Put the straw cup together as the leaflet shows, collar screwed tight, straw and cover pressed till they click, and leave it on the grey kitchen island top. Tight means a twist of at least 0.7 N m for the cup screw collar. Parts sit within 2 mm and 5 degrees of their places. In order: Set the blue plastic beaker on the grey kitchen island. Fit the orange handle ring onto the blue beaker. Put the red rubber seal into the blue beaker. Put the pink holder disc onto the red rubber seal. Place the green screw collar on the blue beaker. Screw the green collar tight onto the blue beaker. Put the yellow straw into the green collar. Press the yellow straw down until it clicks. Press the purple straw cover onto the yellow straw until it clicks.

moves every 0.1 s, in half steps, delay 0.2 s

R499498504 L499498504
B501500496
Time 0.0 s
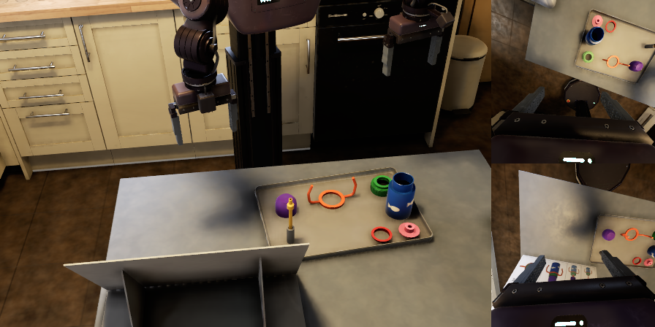C539 R468676489500600500594500535110e422590547 L584666534500600500406500465110e606582606

B502499485
L500500502 B505498471
R498500500 L498500500 B507496457
B509495446
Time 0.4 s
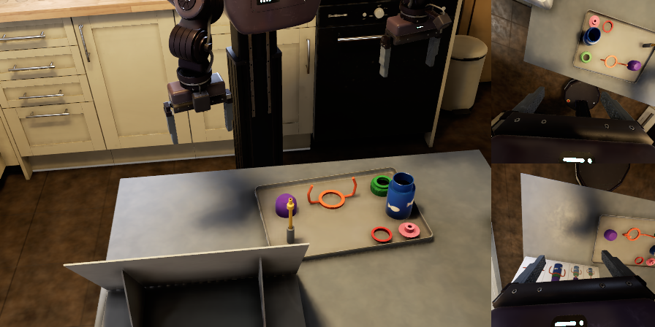C539 R461675490500600500595500530110e418590549 L580666530500600500405500470110e604582600

B510495438
B511495432
B511494429
B511494429
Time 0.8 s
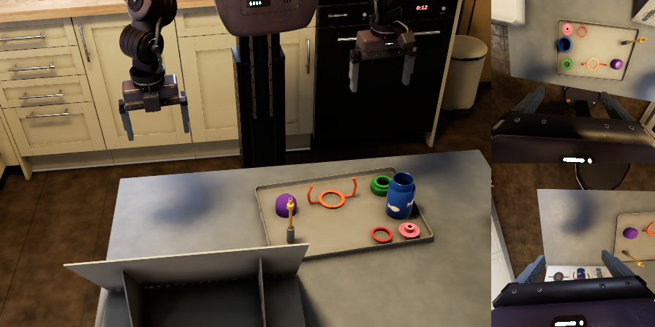C539 R433676494500600500599500512110e402590561 L557666511500600500401500488110e594582576

B511494433
B510495439
B508496449
B506497460
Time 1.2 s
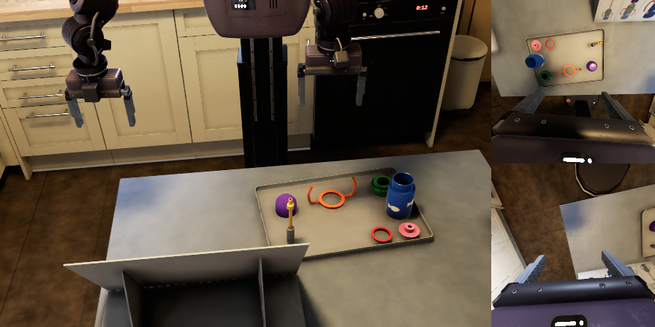C539 R403676506500600500600500492110e387590578 L528666497500600500400500509110e578582553

B505498473
B502499488
hold
hold
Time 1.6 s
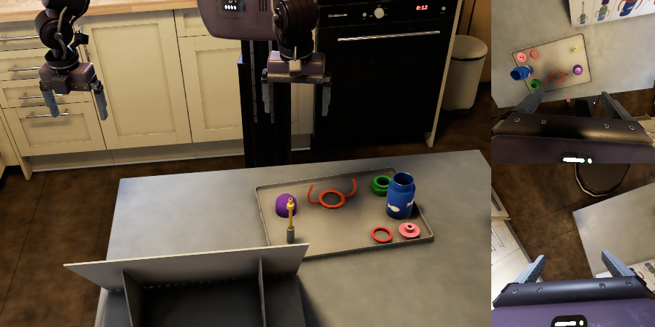C539 R392676512500600500599500483110e382589586 L515666493500600500402500517110e570582545

hold
hold
hold
L510506502
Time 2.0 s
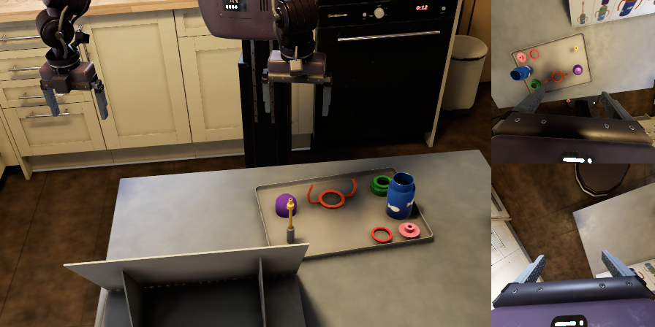C539 R392676512500600500599500483110e382590586 L516666493500600500401500517110e570582545

L523514503500502500460
L542524502500504500460
L557534502498504501460
L572546502498506501500
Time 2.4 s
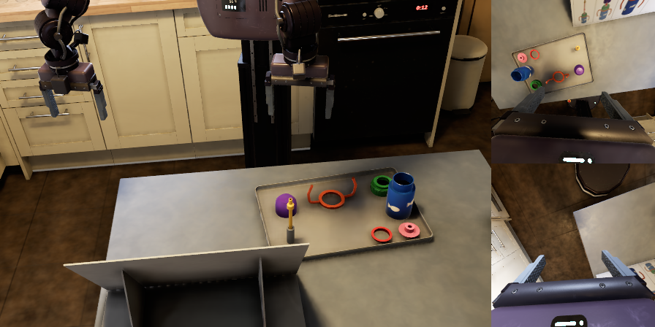C539 R392676512500600500599500483110e382590586 L520669493500600500402500519110e574584545

L583554502500508500500
L588556502500508500469
L590556501500508500500e553542508
L588558502500508500500e553552508
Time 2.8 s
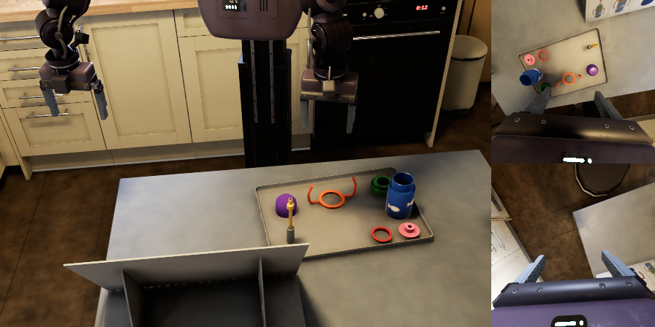C539 R392676512500600500599500483110e382590586 L538680493500600500403500524071e586590547

L588558502500508500500e550552511
L588558502499508498500e547554513
L588558502499508498500e543554514
L585558501500508500500e539556516
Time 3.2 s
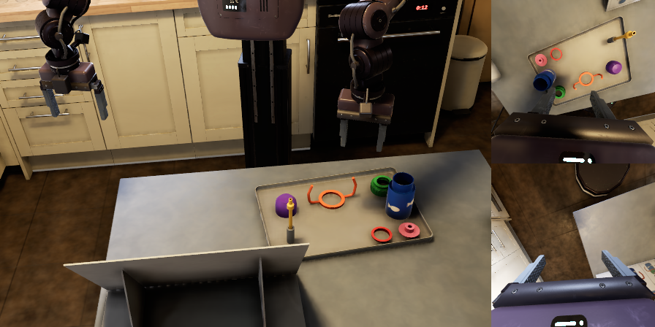C539 R392676512500600500599500483110e382590586 L557694493500600500405500530068e599602551

L579554502500506500500e532552515
L566548503499506498500e522542510
L548538501
L529526503
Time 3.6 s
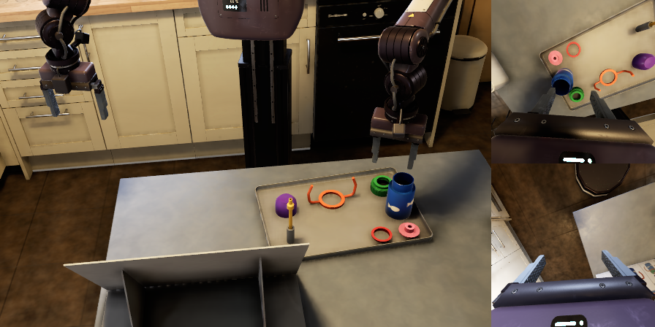C539 R393676512500600500599500483110e382590586 L574706493500600500406500535068e607613555

L514516503500502500500
hold
L501500502
hold
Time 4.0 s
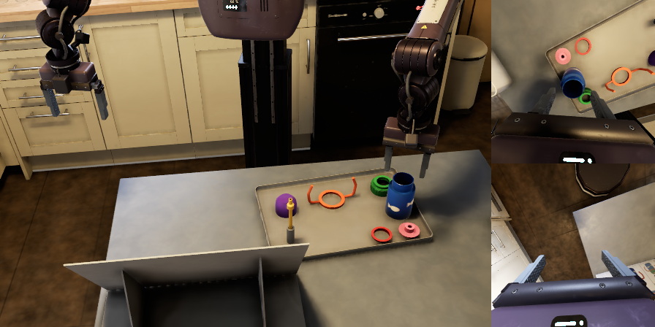C539 R392676512500600500599500483110e382590585 L579711493500600500407500537068e608615556

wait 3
L498498505
hold
L500496504
hold
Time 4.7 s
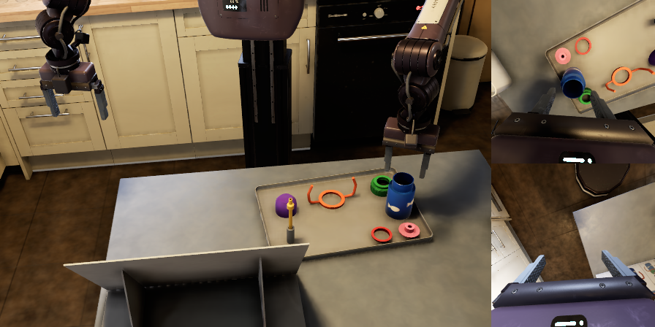C539 R392676512500600500599500483110e382590585 L579711493500600500407500536068e608615556

L499498503
hold
L498502501
L498510501
L500520500e495516489
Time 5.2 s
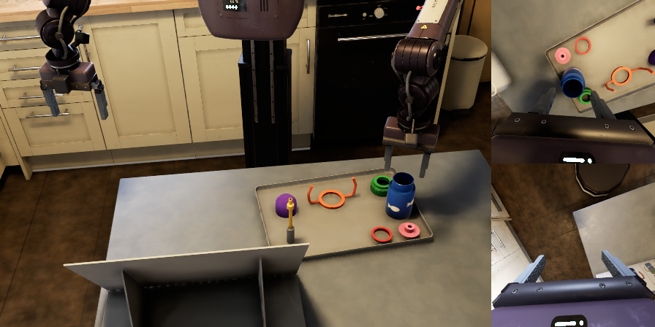C539 R392676512500600500599500483110e382590585 L578711493500600500407500537068e608615556

L500528500e499522492
L500530500
L498526501
L499518503498500501484
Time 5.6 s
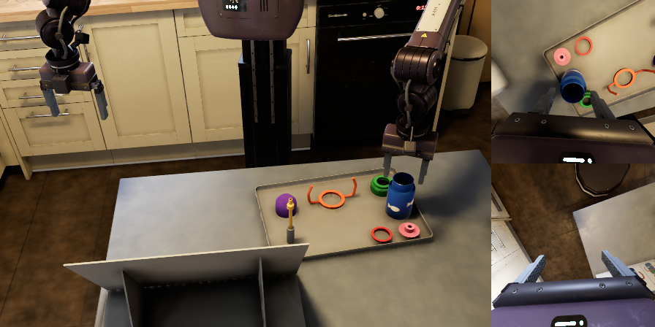C539 R393676512500600500599500483110e382590585 L578717493500600501407500536068e608619555

L502512504
L501506502
hold
L499498503
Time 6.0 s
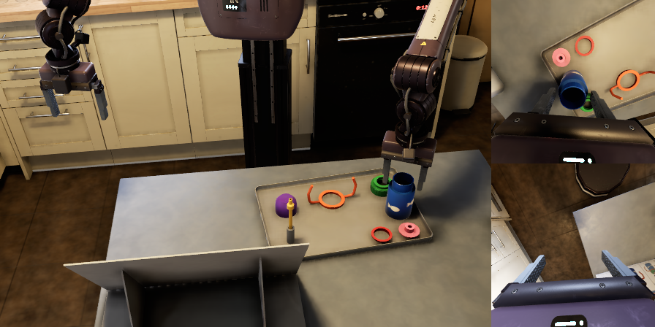C539 R392676512500600500599500483110e382590586 L579720493500600500407500536068e608620554

L499498503500500500460
L499498503500500500460
L499498503500500500490
L499498503500500500490
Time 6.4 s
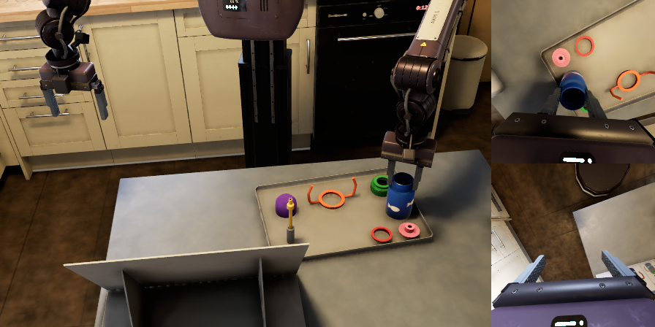C539 R392676512500600500599500483110e382590585 L578720493500600500407500536047e608620554

L499498503500500500490
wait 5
L502488504
L502476504
L499456503
L494442502
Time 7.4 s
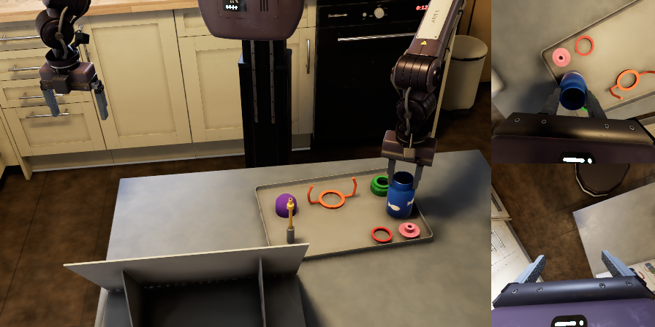C539 R392676512500600500599500483110e382590585 L579718493500600500407500536047e608619555

L484434503499502498500
L472436505499506498500
L451448508502510499500
L434464508502514499500
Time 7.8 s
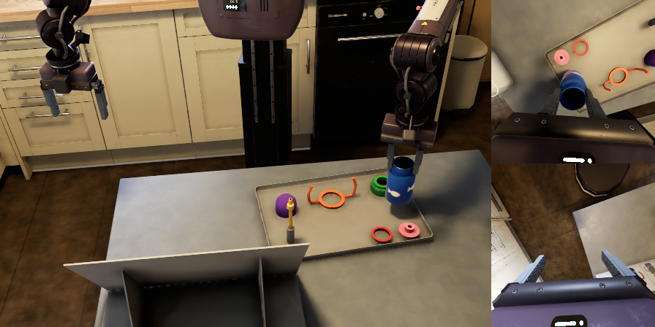C539 R393676512500600500599500483110e382590585 L575705493500600499408501538047e609616557

L417480509500518500500
L404492510500520500500e461484460
L401498511500522500500e453480455
L399498512501522502500e448484454
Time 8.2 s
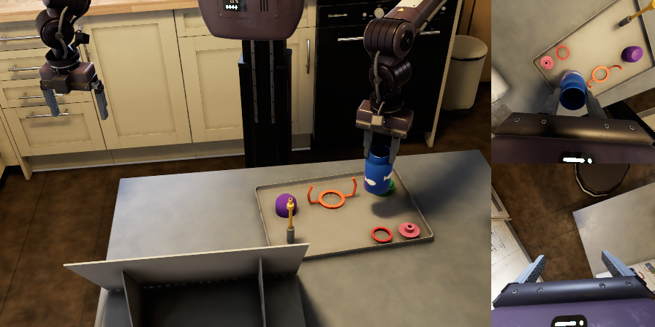C539 R392676512500600500599500483110e382590585 L558700494501600500413501550047e603613550

L399498512501522502500e444488454
L400498510500522500500e437492453
L400498510500522500500e434492456
L401498511500522500500e431492460
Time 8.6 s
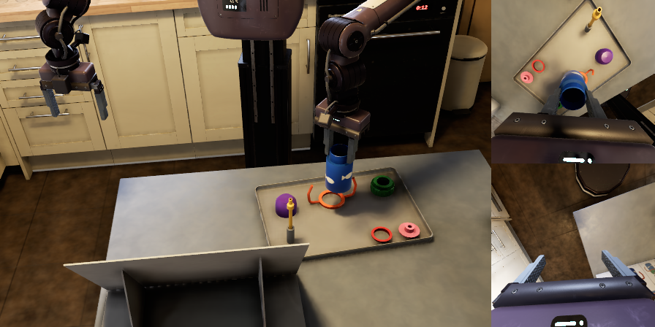C539 R392676512500600500599500483110e382589585 L535700496501600500423500564047e591609541

L401498511499522503500e424490463
L401498511499522503500e415480468
L402498511500522500500e410480473
L402498511500520500500e407490476
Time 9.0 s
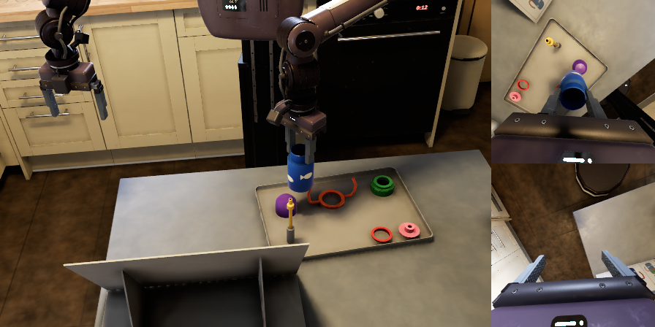C539 R392676512500600500599500483110e382589586 L513700498500600500435500576047e574606533

L401498511500520500500
L402498511498522501500
L406502509499522503500
L412508509501520502500
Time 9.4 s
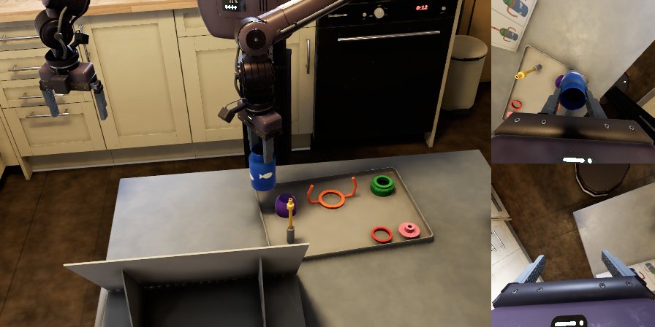C539 R392676512500600500599500483110e382590586 L491700500501600500448500586047e555605529

L430522508500516500500e421514498
L445538508498512501500
L467552505498508501500
L484560503
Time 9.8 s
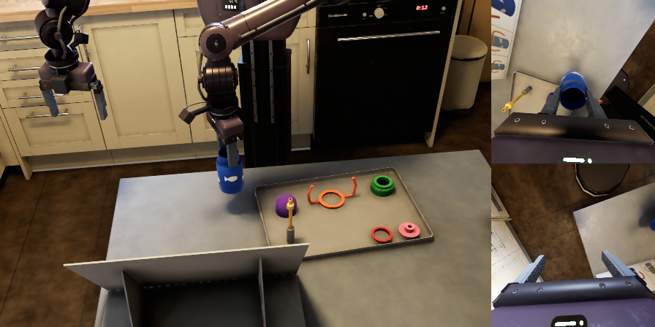C539 R392676512500600500599500483110e382589586 L474705502501600500460500592047e539608528

L496558502
L501550502
L503536503
L503522503500502500500
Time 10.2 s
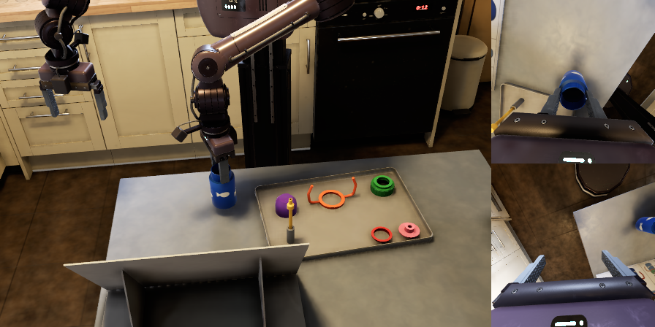C539 R392676512500600500599500483110e382589586 L471718502501600500461500592047e534616527

L503510501
hold
L503500503
hold
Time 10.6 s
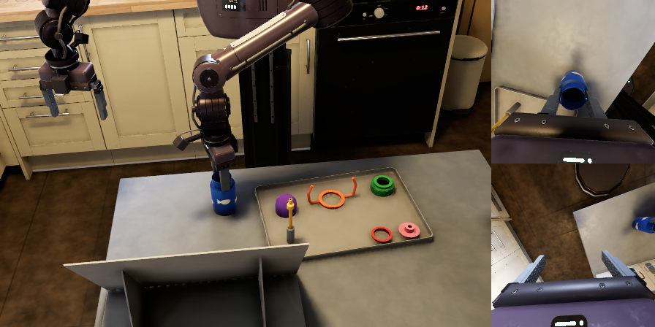C539 R392676512500600500599500483110e382589586 L471721502501600500462500592047e534618527

hold
L502500504500500500519
hold
hold
L503500501
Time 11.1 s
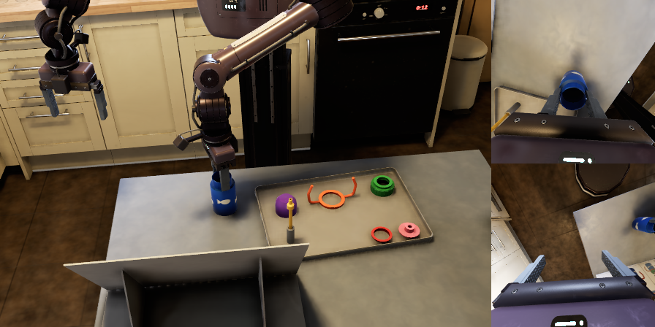C539 R392676512500600500599500483110e382589586 L471721502500600500462500592054e534618527

hold
hold
L503492503
L503482503
L503466503
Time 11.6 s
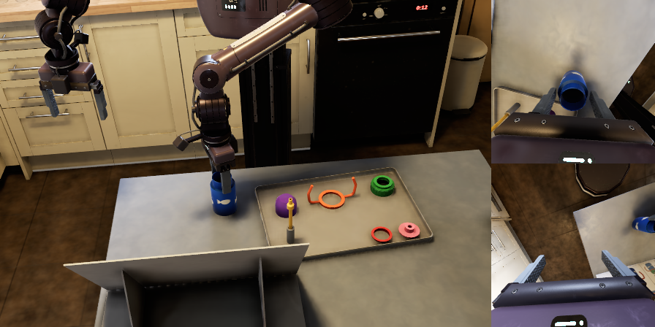C539 R392676512500600500599500483110e382589586 L471721502501600500462500592066e534618527

L507450501
L518442501
L534448503500502500500
L556464505500504500460
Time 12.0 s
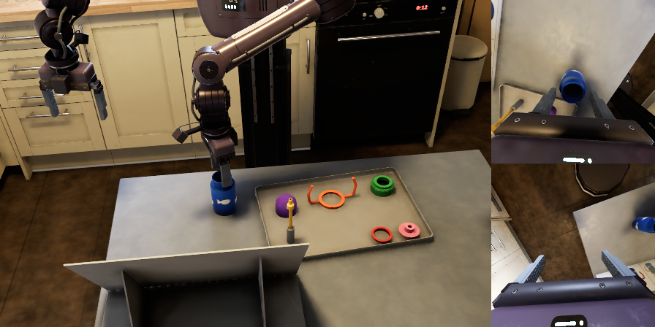C539 R392676512500600500599500483110e382589586 L472713502500600500462500592066e537613527

L576488505501506502460
L592508507501508502460
L601520508500508500460e578498506
L603524507499508498466e574500510
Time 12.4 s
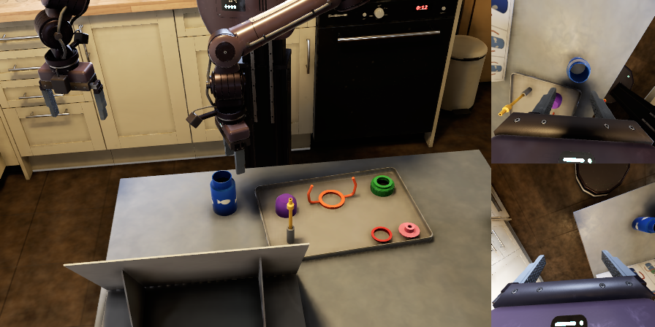C539 R392676512500600500599500483110e382589586 L485707502500600500465500594053e553610527

L603526509500508500500e578506515
L605526508500508500500e579508519
L604526506500508500500e575508523
L603528507500506500500e572514526
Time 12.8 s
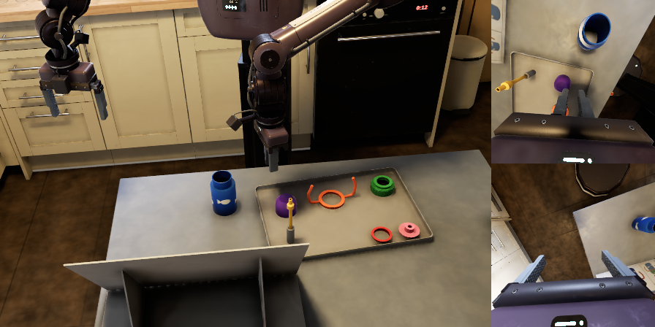C539 R392676512500600500599500483110e382589586 L508713504500600500471500596012e572610531

L599528508500506500500e573528530
L587526507500506500500e562532528
L570526505500506500500e549534525
L547520504e528530514
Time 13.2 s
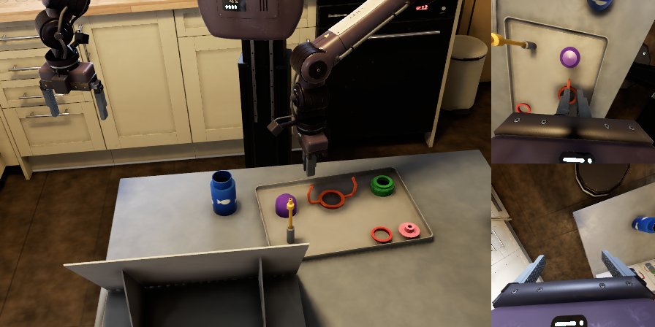C539 R392676512500600500599500483110e382590586 L530719505500600500476500597012e589615538

L528514504e511518506
L512508502e503508501
Le497506497
L501498502
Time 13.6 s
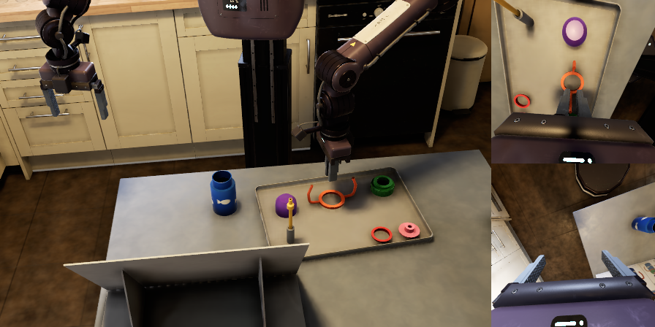C539 R392676512500600500599500483110e382590585 L539724505500600500478500598012e594619541

hold
L501498502500502500500
hold
hold
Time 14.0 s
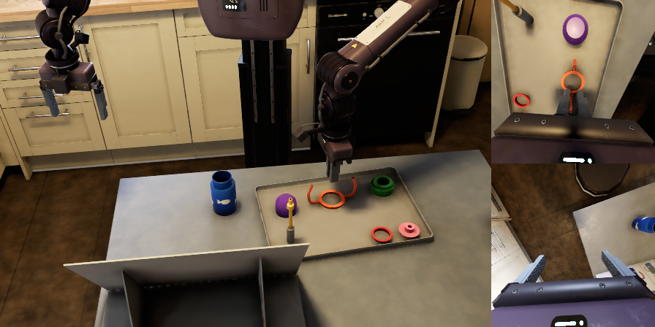C539 R392676512500600500599500483110e382589585 L539724505500600500478500598012e594619541

L501508502
L501518502
L501534502
L503546501
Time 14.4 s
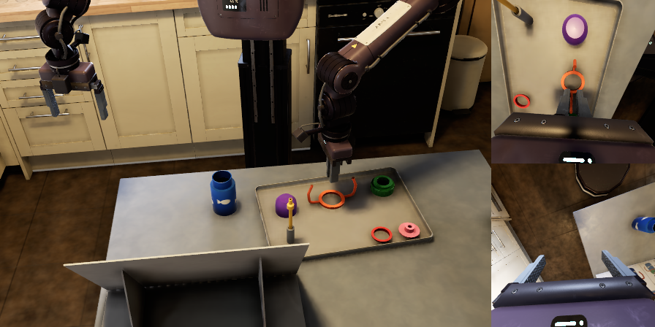C539 R392676512500600500599500483110e382590585 L539725505500600500479500598012e594620540

L503550501e489540489
L503548501e490540491
L502540504
L501530502500500500518
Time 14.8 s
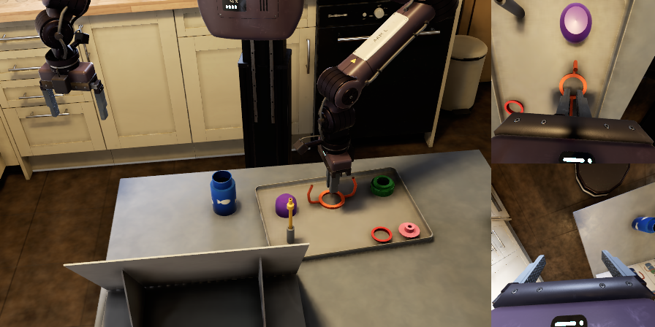C539 R392676512500600500599500483110e382589585 L539735505500600500479500598012e592627539

L501520502
L501512502
hold
hold
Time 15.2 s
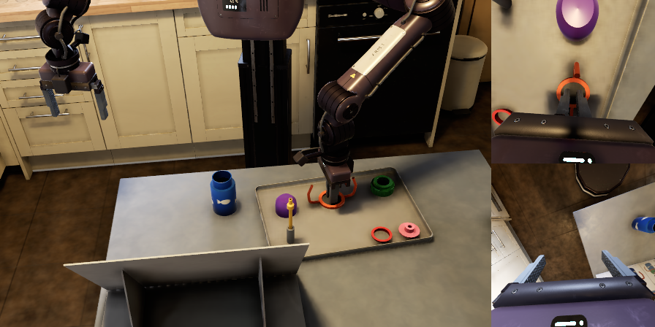C539 R392676512500600500599500483110e382589586 L539742505500600500479500598012e591629538

hold
hold
hold
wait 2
R495500504
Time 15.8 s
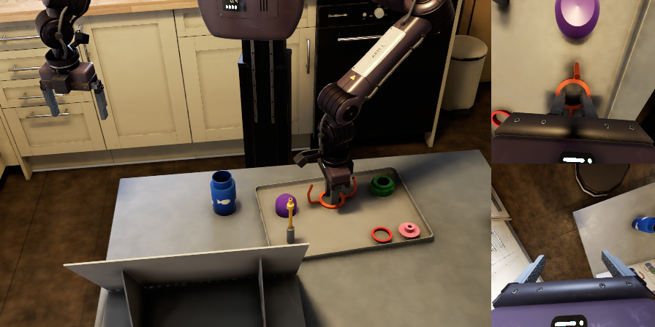C539 R392676512500600500599500483110e382589586 L539742505500600500479500598027e591629538

R487500505497498499500
R474502506494496496500e493500514
R464506508492494497500e490498522
R459508511490492496500e486502528
R454512515489492494500e480506535
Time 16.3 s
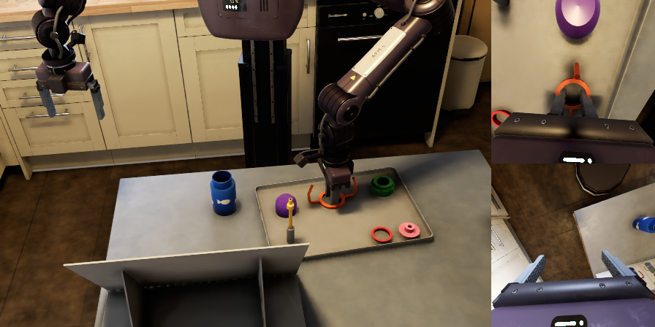C539 R388677513502600498599498485110e380590589 L539742505500600500479500598027e591629538

R449518519486490493500e478508540
R450524521484488492500e476512547
R454530524481488491500e474518552
R461536527478486488500e473524555
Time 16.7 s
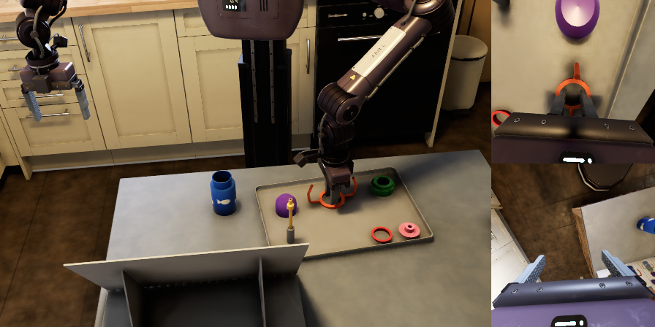C539 R378680516507599488599492493110e375591600 L539742505500600500479500598027e591629538

R472542527477482486500e473532555
R487548525474480485500e475540554
R503552523471480484500e475548554
R523556519467480483500e478554551
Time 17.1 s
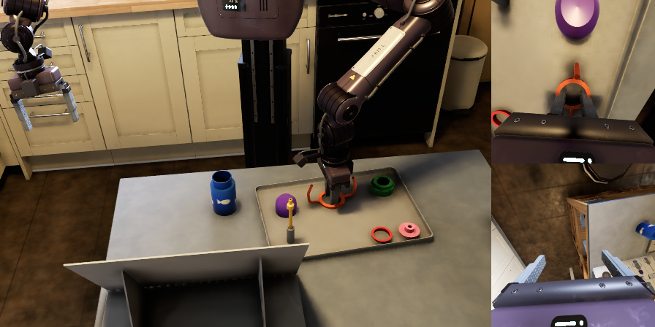C539 R370689521519594474598482508110e369599613 L539742505500600500479500598027e591629538

R541556511464480482500e481560547
R561554505462478481500e483570537
R579546497460478482500e486574530
R596538492458478483500e490580524
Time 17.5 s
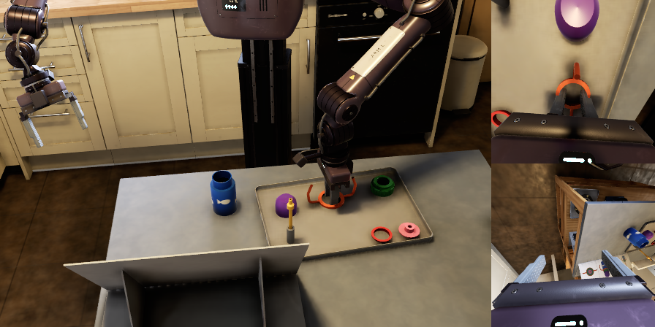C539 R376702524537581455592473529110e364612624 L539742505500600500479500598027e591629538

R609526487457478481500e493582514
R619514483457480481500
R623502483456484484500
R626492484458484483500e503574492
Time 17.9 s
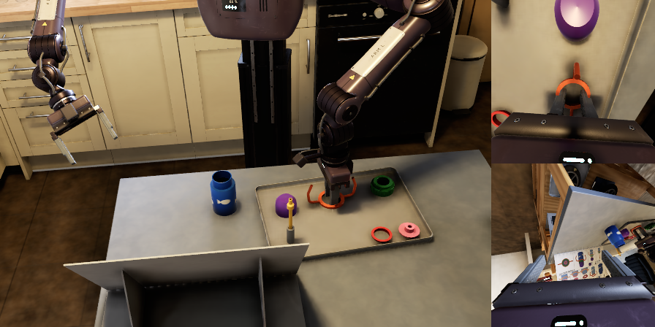C539 R397710521556558441581474553110e363628627 L539742505500600500479500598027e591629538

R622482486459486485500e505566481
R622470486460486487500e508564477
R610470493466490486500e510558476
R597468498471492488500e511548474
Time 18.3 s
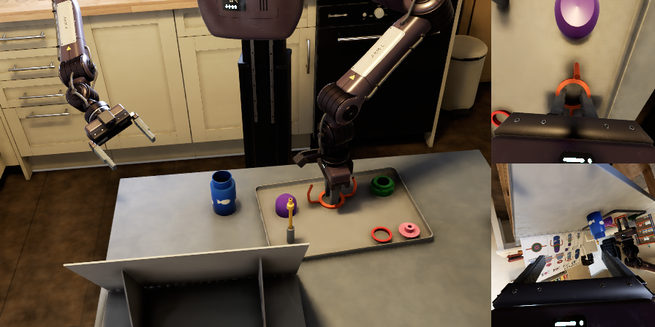C539 R425707517569530434571485568110e364642625 L539742505500600500479500598027e591629538

R584466499472492490500e509540475
R571470503477494492500e509532475
R556474505482496493500e509526479
R544478506487496495500e507520482
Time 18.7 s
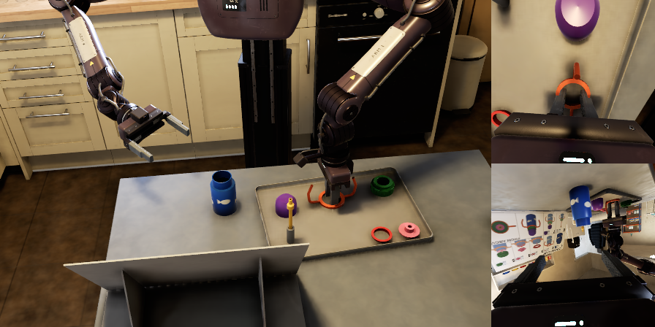C539 R445701516575509435566495575110e366651619 L539742505500600500479500598027e591629538

R530484505490498498500e505514487
R517490504495500498500e504510490
hold
hold
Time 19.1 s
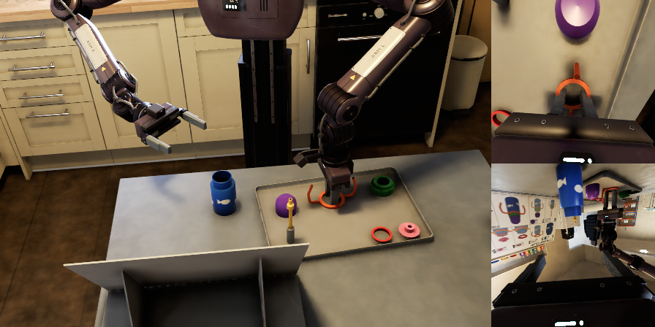C539 R453696516577500436564500577110e367653617 L539742505500600500479500598027e591629538

hold
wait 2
R500498504
hold
hold
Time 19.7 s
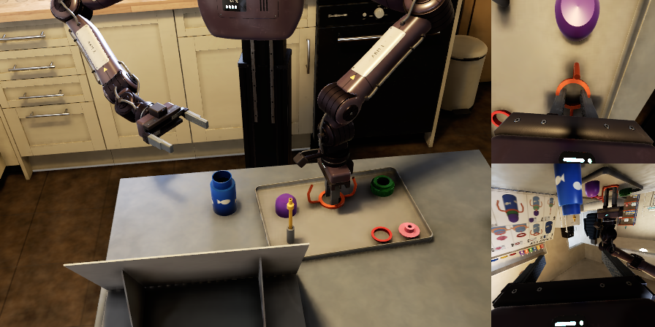C539 R453696516577500436564500577110e367653617 L539742505500600500479500598027e591629538

R501500502500500500460 L501498502
R504500500500500500460 L501488502
R507498497500500500460 L501476502
R512498493498500501460 L498460501
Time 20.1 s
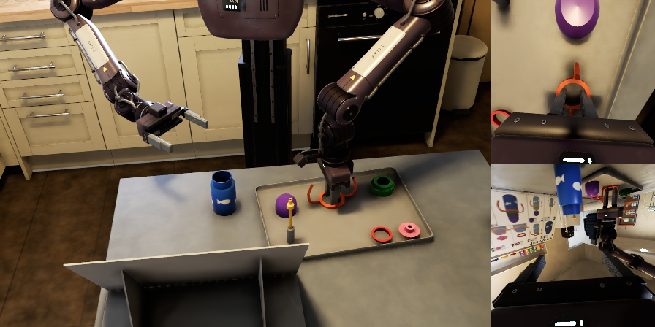C539 R454696516577500436564500577106e367653617 L539741505500600500479500598027e591629538

R516498491498498501460 L494446500500502500500
R518498490500498500460 L480434500500508500500
R515498489500500500467 L465430499500516500500
R511498491 L446436496499524498500e463466479
